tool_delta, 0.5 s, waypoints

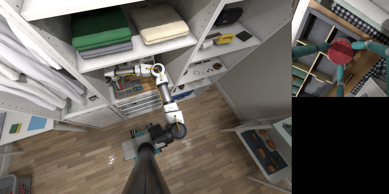R -275 883 498, 0 100 0, -33 0 94, 51, tips 0 -31 199, 28 16 199, -28 16 199. Base. Camera 1027, 0 92 39, 100 0 0

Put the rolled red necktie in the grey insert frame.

R501499515500500500485t500506499i490495498m510494497
